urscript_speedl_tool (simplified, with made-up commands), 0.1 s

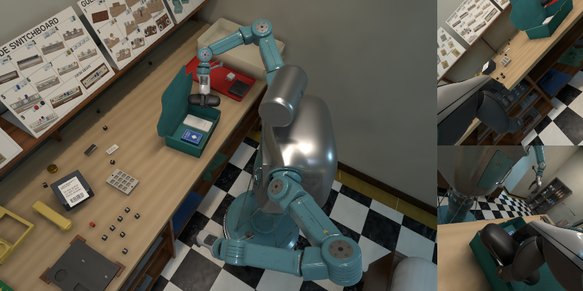R 21 1095 1045, 1 100 1, -2 1 -100, 53, tips 14 15 123, 21 83 125, 4 84 125. L 47 1080 331, 0 100 0, 82 0 -57, 40, tips 15 -19 124, 21 -74 125, 4 -74 125. Base. Camera 2017, 7 81 58, 100 -8 0

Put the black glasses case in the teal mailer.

right: speedl(in_tool([-0.088, 0.172, 0.038, 0.04, 0.00, -0.20]), a=5)
right: rq_move(152)
right: set_thumb([0.000, 0.000, 0.000])
right: set_index([0.000, 0.000, 0.000])
right: set_middle([0.000, 0.000, 0.000])
left: speedl(in_tool([0.000, 0.000, 0.000, 0.00, 0.00, 0.00]), a=5)
left: rq_move(149)
left: set_thumb([0.000, 0.000, 0.000])
left: set_index([0.000, 0.000, 0.000])
left: set_middle([0.000, 0.000, 0.000])
set_base([0.000, 0.000, 0.00])
